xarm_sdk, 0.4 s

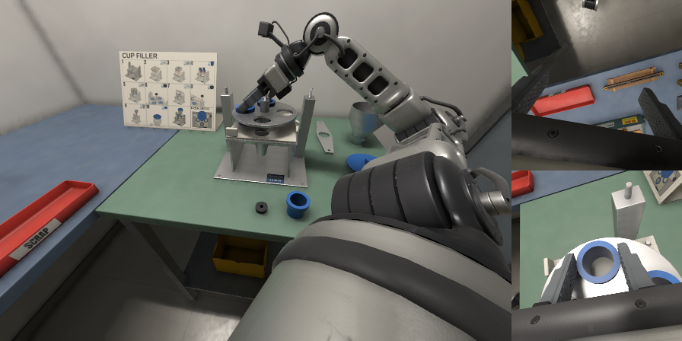R 396 -404 188, 66 34 -67, 46 -89 0, 50. L 287 184 357, 0 0 -100, 0 100 0, 110. Base. Head -51 40. Camera 93 -66 340, 48 -60 -64, -78 -62 0
right.set_servo_cartesian([395.7, -403.8, 188.3, -179.9, -48.2, 27.4])
right.set_gripper_position(388)
left.set_servo_cartesian([287.2, 184.5, 356.6, -180.0, 0.0, -180.0])
left.set_gripper_position(850)
base.move(0.0, 0.0, 0.0)
head.move(-51.4, 40.0)

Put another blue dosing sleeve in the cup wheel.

right.set_servo_cartesian([395.9, -404.1, 186.3, -179.2, -48.1, 26.8])
right.set_gripper_position(474)
left.set_servo_cartesian([287.4, 184.2, 356.7, -180.0, 0.0, -180.0])
